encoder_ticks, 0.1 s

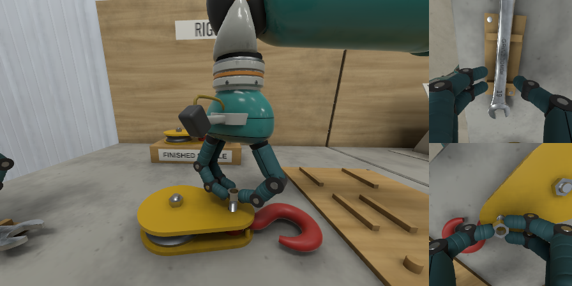R joints 90 35 -68 106 -93 94 -148, 386 -10 46, 0 0 -100, 55 84 -1, 11, tips 0 -16 129, 12 12 130, -12 13 130. L joints 64 99 -59 128 -84 78 46, 335 356 45, 0 0 -100, 100 1 0, 34, tips 0 26 145, 12 -25 147, -12 -25 146. Torso joints 478. Base. Head 4 14. Camera 201 6 174, 97 7 -24, 7 -100 0
3070,2450,1277,3255,993,3120,360,11,0,-16,129,12,12,130,-12,13,130,2779,3177,1381,3502,1096,2934,2577,34,0,26,145,12,-25,147,-12,-25,146,478,0,0,2048,2093,2208

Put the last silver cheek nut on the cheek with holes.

3065,2448,1273,3258,987,3116,363,0,0,-12,127,12,7,127,-12,8,128,2779,3177,1381,3502,1096,2934,2577,34,0,26,145,12,-25,146,-12,-25,146,478,0,0,2048,2092,2208
